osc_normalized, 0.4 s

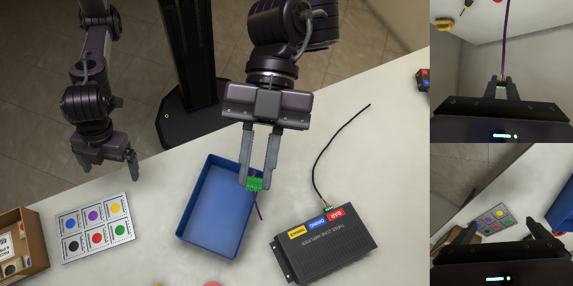R 419 -331 122, 29 -17 -94, 50 87 0, 110. L 626 -71 409, 79 -45 -42, 50 87 0, 20. Camera 731 -146 804, -40 9 -91, 32 94 -4

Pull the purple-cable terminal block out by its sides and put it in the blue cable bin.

[0.000, 0.000, 0.000, 0.000, 0.000, 0.000, -1.00, -0.003, -0.270, 0.455, -0.185, -0.273, -0.212, 1.00]
